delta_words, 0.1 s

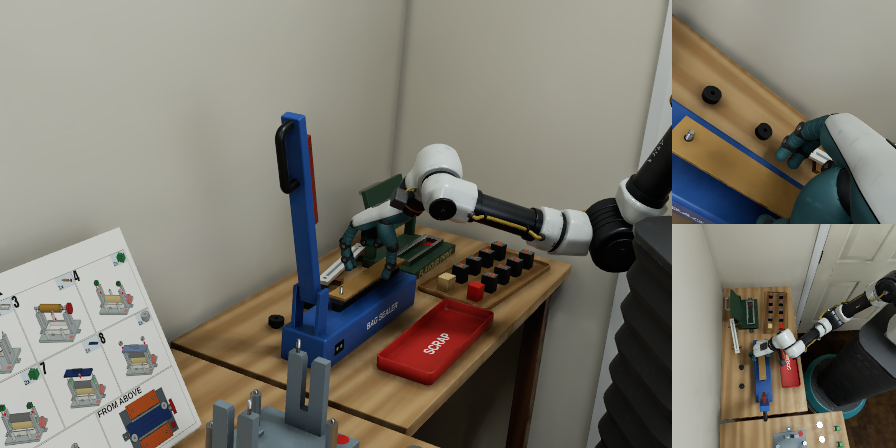R 102 643 1542, 0 100 0, -86 0 51, 53, tips 15 13 124, 23 81 125, 6 81 125, -10 40 66, -21 39 59. Base. Camera 748, 2 34 94, 100 -7 0

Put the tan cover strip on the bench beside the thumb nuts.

R down 12 close 22t500512500i500488500m500488500r500500500l500501500 B500500500
